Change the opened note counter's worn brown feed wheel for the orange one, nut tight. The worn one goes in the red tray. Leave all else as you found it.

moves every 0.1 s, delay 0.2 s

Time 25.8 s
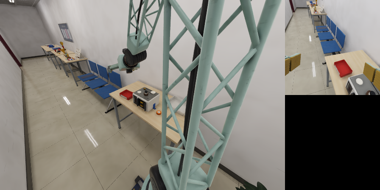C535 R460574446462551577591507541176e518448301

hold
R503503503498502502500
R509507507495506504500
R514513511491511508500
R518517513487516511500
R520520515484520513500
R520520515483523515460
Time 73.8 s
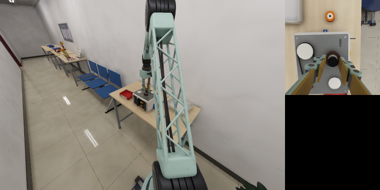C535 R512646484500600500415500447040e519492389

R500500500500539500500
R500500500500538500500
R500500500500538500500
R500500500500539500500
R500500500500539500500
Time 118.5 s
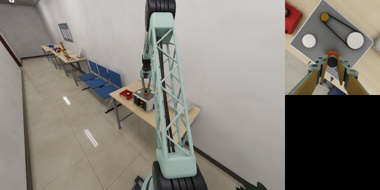C535 R512647484500600501595500468027e518492389

R500500500500538501500
R500500500500539501500
R499500500500539500500
R499500500500539500500
R499500500500539500500
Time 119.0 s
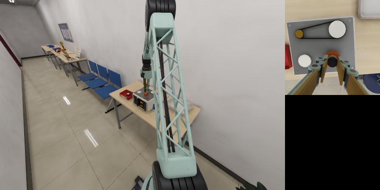C535 R512647484500600500548500412027e518492389

R499500500500538501500
R499500500501538501500
R499500501500539501500
R499500501500539500500
R499500501501539500500
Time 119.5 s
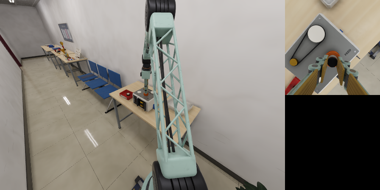C535 R512647484500600500475500403027e518492389

R499500501501539501500
R499500501501539501500
R499500501501539500500
R499500501500539500500
R499500501500539500500
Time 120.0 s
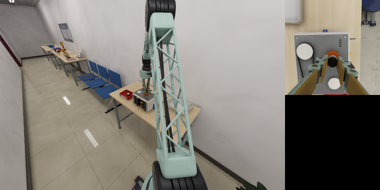C535 R512647484500600500411500454027e518492389

R499500501501538500500
R500500501501538500500
R500500501500539500500
R500500501500539500500
R500500501501539500500
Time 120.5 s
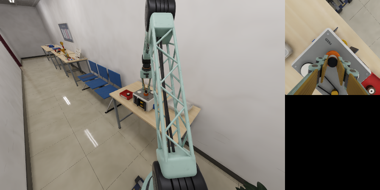C535 R512647484500600500402500519027e518492389

R500500501501539500500
R500500501500539500500
R500500501500539500500
R500500501501538500500
R500500501501538500500
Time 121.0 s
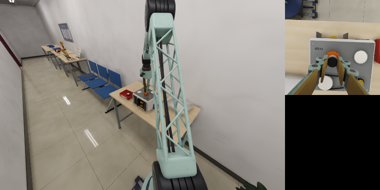C535 R512647484500600500449500586027e518492389

R500500501501539500500
R500500501501539500500
R501500501501539500500
R501500501501539500500
R500500500501539500500
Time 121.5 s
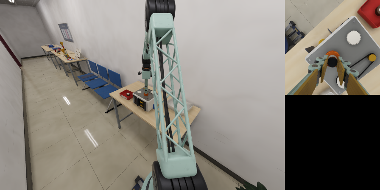C535 R512647484500600500513500599027e518493389

R500500500501539500500
R500500500501539500500
R500500500501538500500
R500500500501536500500
R500500500500529500500
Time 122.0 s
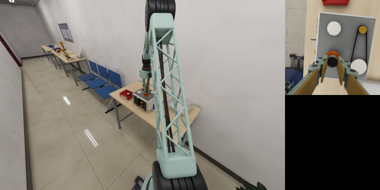C535 R512647484500600500582500557027e518492389

R500500500500519500512
R500500500500510500500
hold
hold
hold
